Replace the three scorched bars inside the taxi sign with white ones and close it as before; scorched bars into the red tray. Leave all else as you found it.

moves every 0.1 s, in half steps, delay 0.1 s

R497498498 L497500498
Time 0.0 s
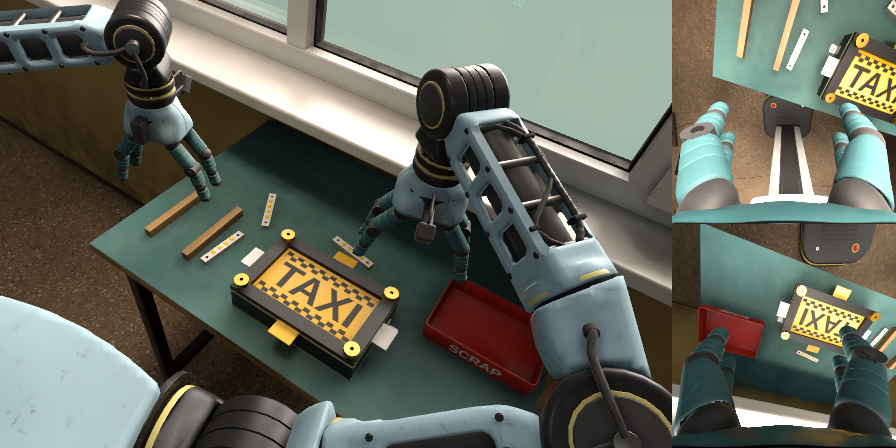C546 R536613349500600500403500525111t519434631i519566631m481566631r481434631e554580279 L448620386500600500597500475112t519566631i519434631m481434631r481566631e374578372

hold
R495500497500496500500
R492502498501490503500 L498498499
R488506498501482505500
R481508496504474509500
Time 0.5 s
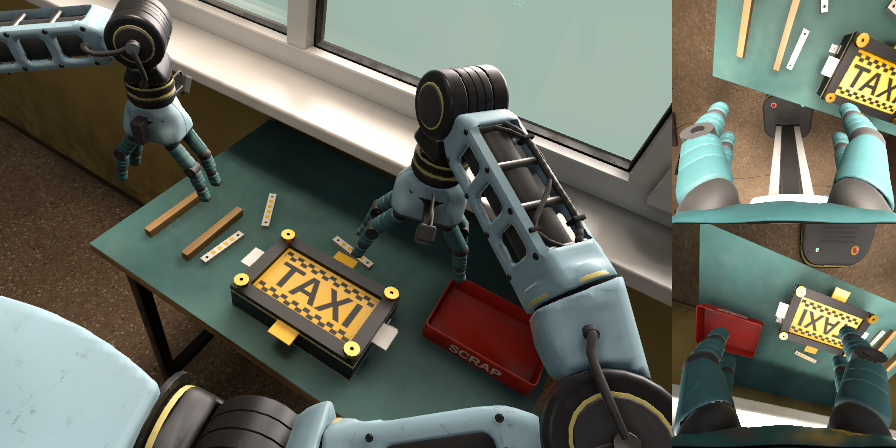C546 R535613349499600500402499522111t519434631i519566631m481566631r481434631e554581279 L448620386500600500597500475112t519566631i519434631m481434631r481566631e374578372

R477510496505466512500
R471512495506458513500
R466514492509450517500
R461514492512442519500
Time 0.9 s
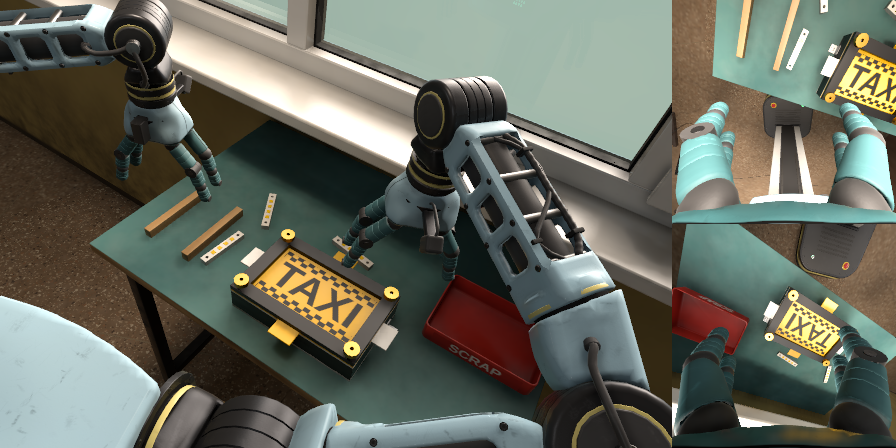C546 R531615349492600502400492500111t519434631i519566631m481566631r481434631e555583278 L449620386500600500597500474112t519566631i519434631m481434631r481566631e374578372

R458514490516436521500
R455514486519430520500
R452514484524424523500
R450512483530420524500
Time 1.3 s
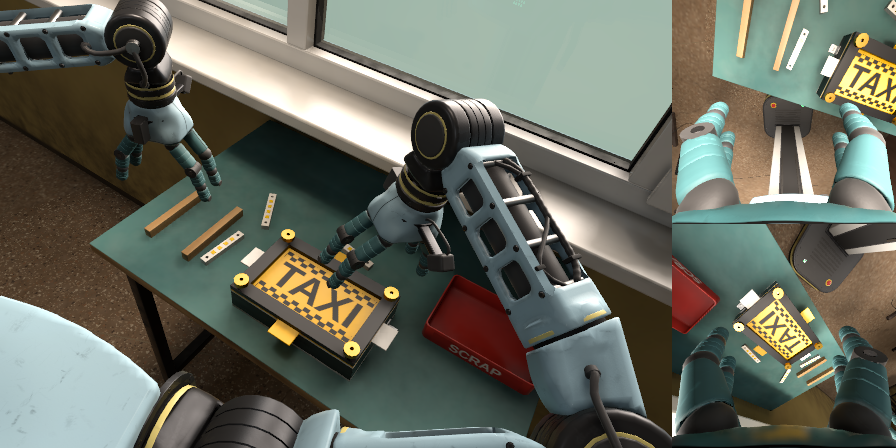C546 R523618347478598506410482460111t519434631i519566631m481566631r481434631e557589276 L449620386500600500597500475112t519566631i519434631m481434631r481566631e374578372

R448512486537416523500
R449514489544416523500
R448518498557418521500
R457530519572428518500
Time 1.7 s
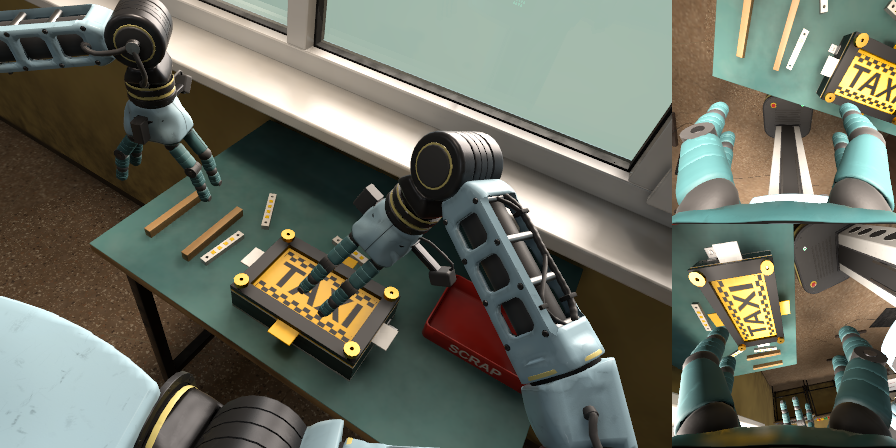C546 R514621345461591512444486418111t519434631i519566631m481566631r481434631e558597272 L449620386500600500597500475112t519566631i519434631m481434631r481566631e374578372

R476544555587452513500
R507558589590484503500e489566443
R542566609585516496500
R569566609580538488500
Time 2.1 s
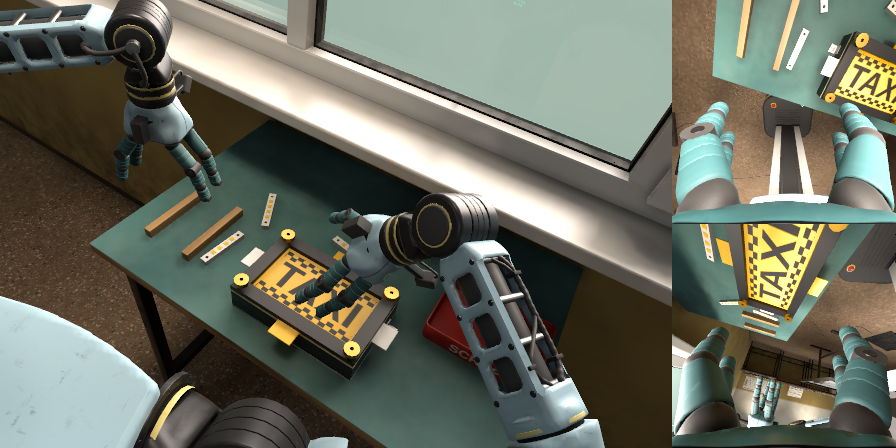C546 R511629357449575542467528410111t519434631i519566631m481566631r481434631e558609264 L449620386500600500597500475112t519566631i519434631m481434631r481566631e374578372

R585560594576546483500
R586548572575544481500e476528445
R575526547577538482500e476514445
R554492526580532488500e477508452
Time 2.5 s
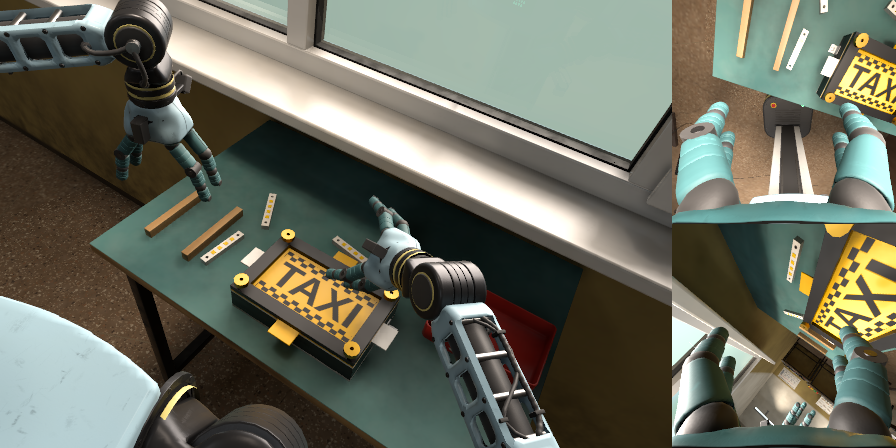C546 R526638374469550581453566441111t519434631i519566631m481566631r481434631e554616255 L449620386500600500597500475112t519566631i519434631m481434631r481566631e374578372

R520444509585518505500e481502461
R474398497584496527500e490498481
R439374486570474547500e500494500
R410372476549450555500e508490514
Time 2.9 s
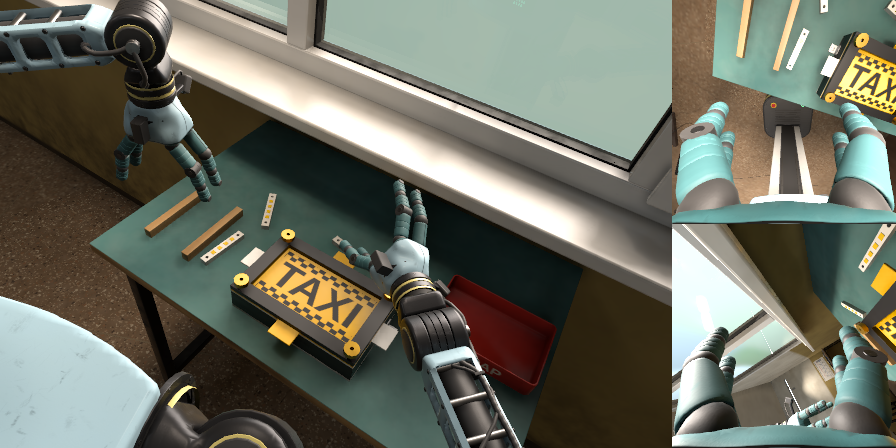C546 R529627377477504597445582484111t519434631i519566631m481566631r481434631e551616248 L448620386500600500597500475112t519566631i519434631m481434631r481566631e374578372

R394384467527434557500e513488526
R389400457510422552500e515490529
R384422445493414544500e517486530
R385446435476410535500e516488532
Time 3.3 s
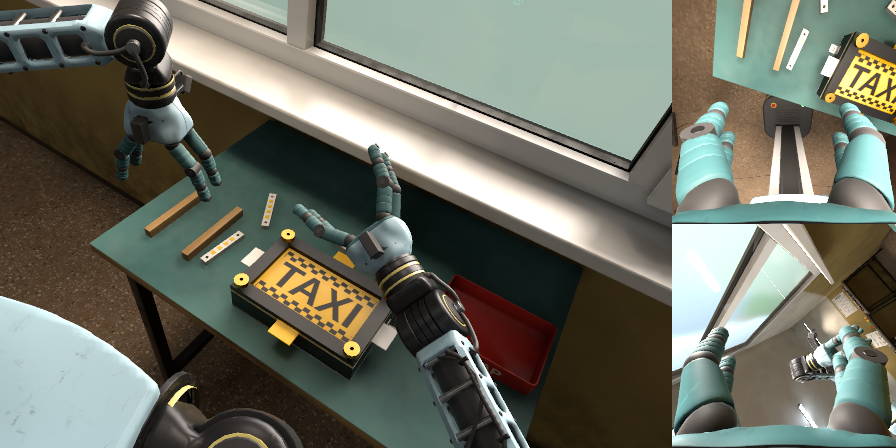C546 R510606371446476581428564471111t519434631i519566631m481566631r481434631e553615251 L449620386500600500597500475112t519566631i519434631m481434631r481566631e374578372

R391470429462410522500e517484535
R401494423447414509500e514486536
R414516421434420495500e514484536
R427536422423430482500e512482535
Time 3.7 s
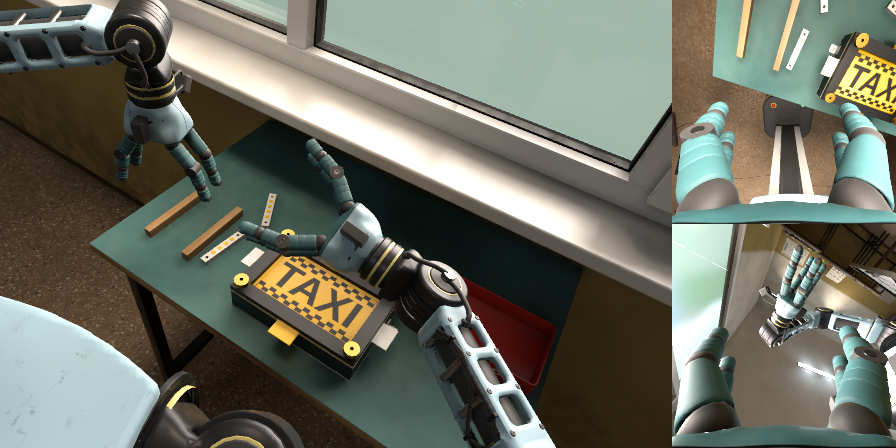C546 R491602358415482549448542425111t519434631i519566631m481566631r481434631e555613256 L449620386500600500597500474112t519566631i519434631m481434631r481566631e374578372

R446552425416442470500e512480535
R465564432411456459500e509482533
R485572441409470450500
R504576449409484441500
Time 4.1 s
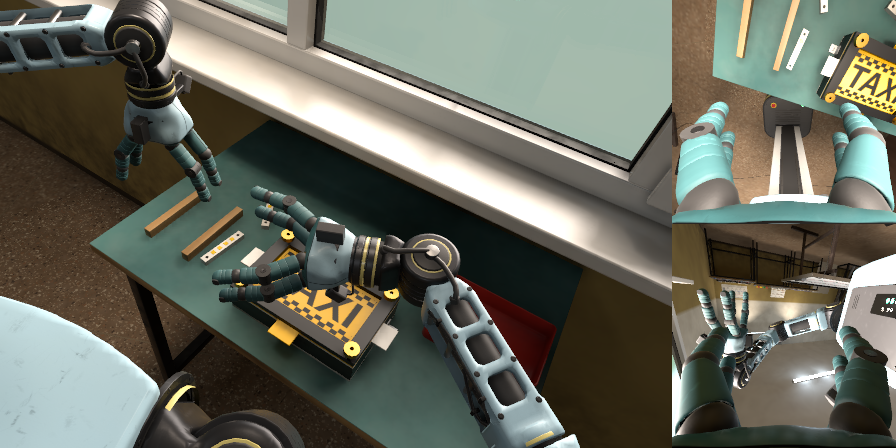C546 R482611345403515519482503402111t519434631i519566631m481566631r481434631e557610261 L449620386500600500597500475112t519566631i519434631m481434631r481566631e374578372

R521574459412500436500
R537570468417514432500
R548564477423526429500
R556558486432536429500
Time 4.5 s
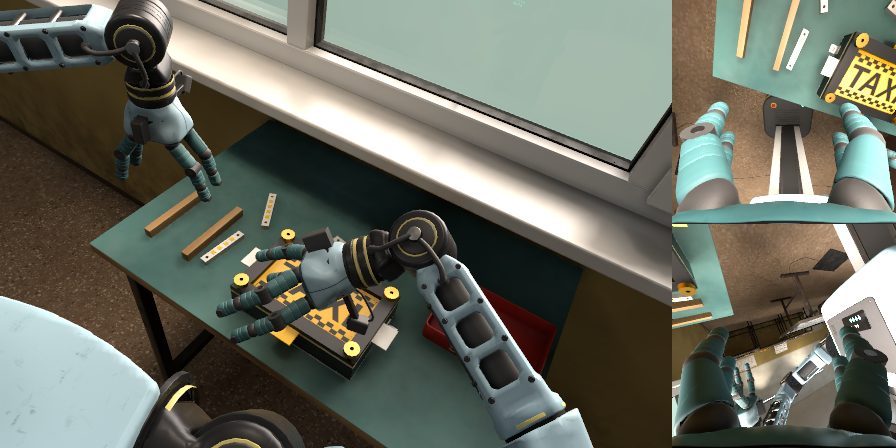C546 R487625337416554501474461412111t519434631i519566631m481566631r481434631e558607265 L449620386500600500597500475112t519566631i519434631m481434631r481566631e374578372

R564548493441546430500
R568538497449552432500
R570526503457556434500
R570518506466558439500
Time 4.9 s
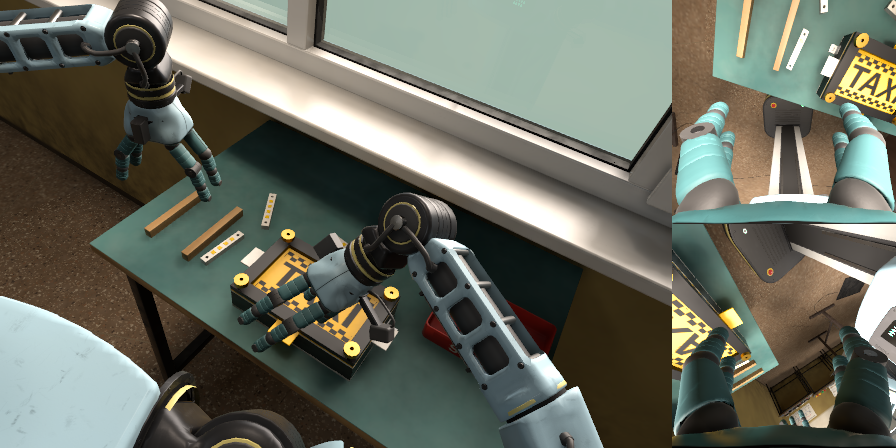C546 R499634336443582495436452440111t519434631i519566631m481566631r481434631e558605268 L449620386500600500597500475112t519566631i519434631m481434631r481566631e374578372

R568510509475560442500
R564504509481560448500
R560498509486558453500
R553494507491554458500
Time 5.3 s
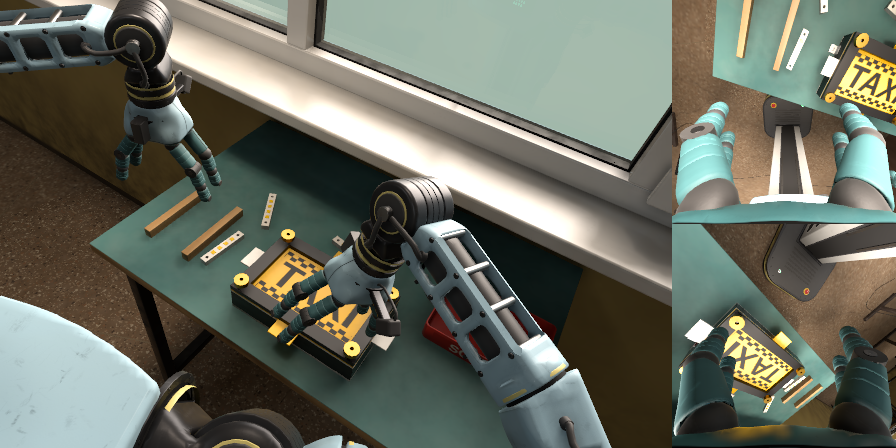C546 R511637337471596497408471474111t519434631i519566631m481566631r481434631e559603272 L449620386500600500597500475112t519566631i519434631m481434631r481566631e374578372

R548490509496548463500
R540490507498542467500
R534490505499536474500
R526490503500530479500
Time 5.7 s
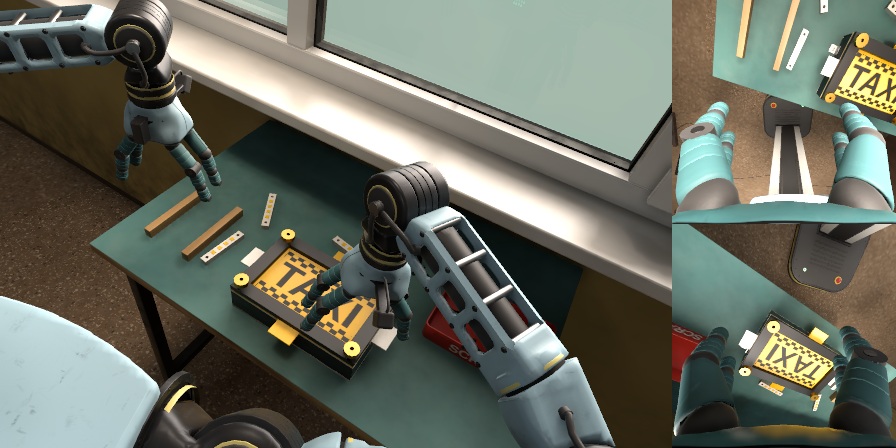C546 R520636338491600499400491502111t519434631i519566631m481566631r481434631e559602273 L449620386500600500597500475112t519566631i519434631m481434631r481566631e374578372

R519490504502522485500
R511494501501514489500
R504496500
hold
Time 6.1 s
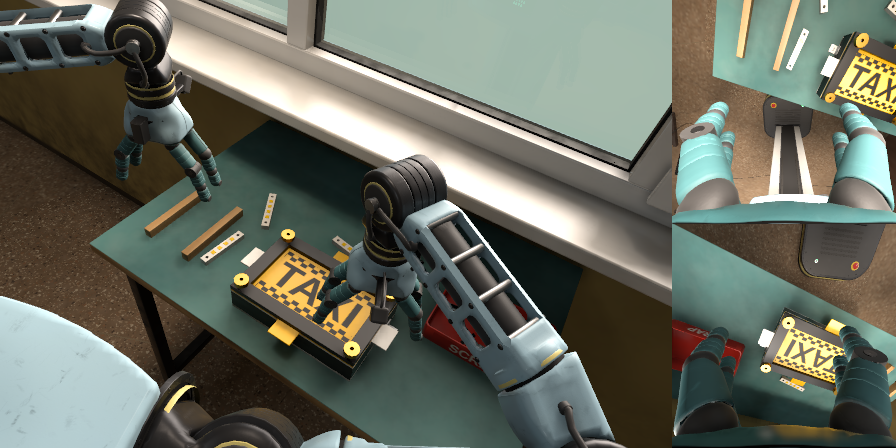C546 R524634339499600500401499515111t519434631i519566631m481566631r481434631e559601274 L449620386500600500597500475112t519566631i519434631m481434631r481566631e374578372

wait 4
R497498498
R495498497
hold
R497498498
hold
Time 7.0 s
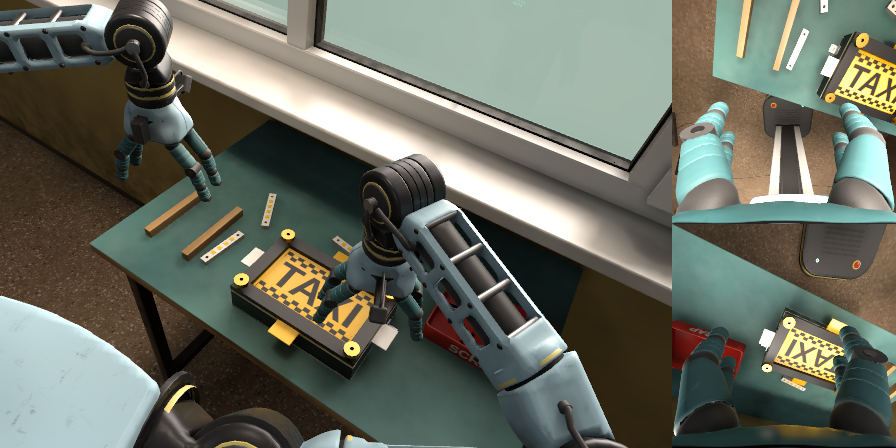C546 R524634339500600500401500515111t519434631i519566631m481566631r481434631e559601275 L449620386500600500597500475112t519566631i519434631m481434631r481566631e374578372

hold
B501501498
B506507488
B514516472
B522526455
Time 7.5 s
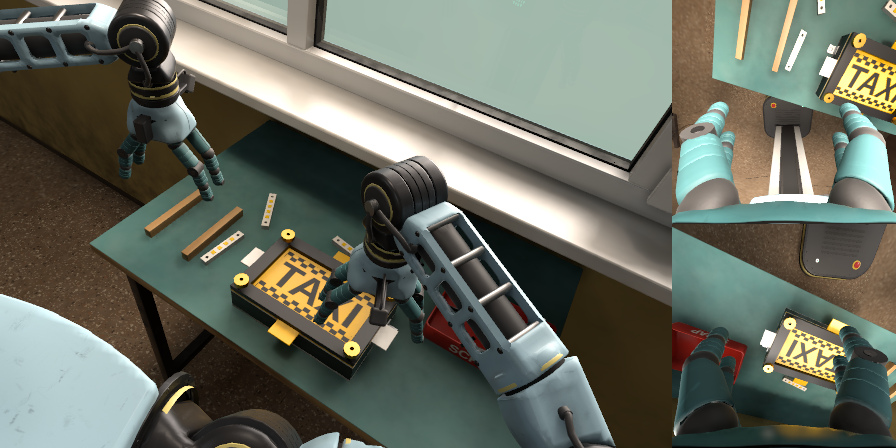C546 R524634338499600500402499518111t519434631i519566631m481566631r481434631e558601274 L450620387500600500596500472112t519566631i519434631m481434631r481566631e375578374

B529532443
B533536436
B534536436
B531534440
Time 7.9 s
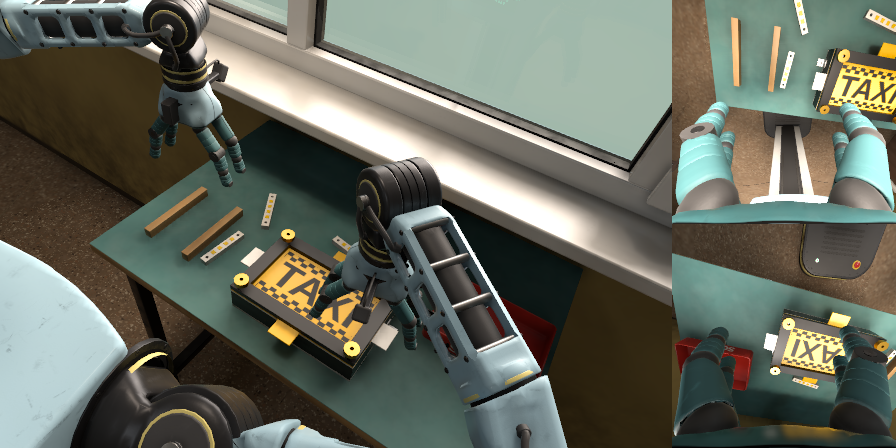C546 R523634338500600500406500534111t519434631i519566631m481566631r481434631e547600269 L458620399500600500590500456112t519566631i519434631m481434631r481566631e382578397

B525528450
B517520464
B509510482
hold
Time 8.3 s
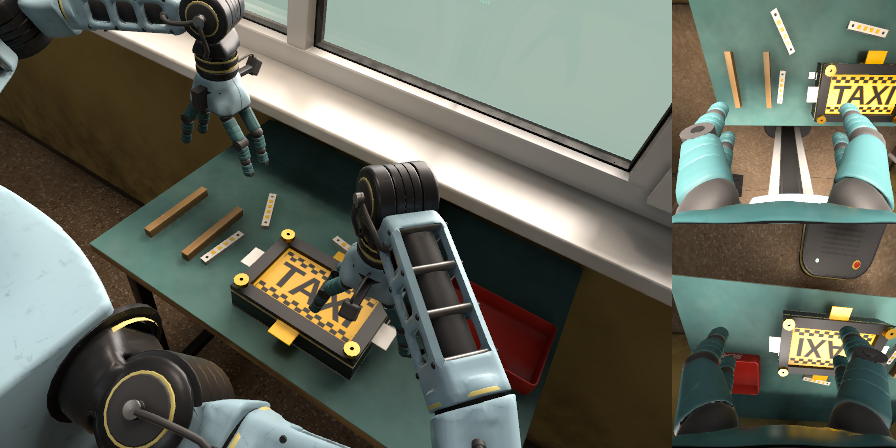C546 R522634337500600500411500546111t519434631i519566631m481566631r481434631e535601265 L466620407500600500583500444112t519566631i519434631m481434631r481566631e391578416

hold
hold
hold
hold
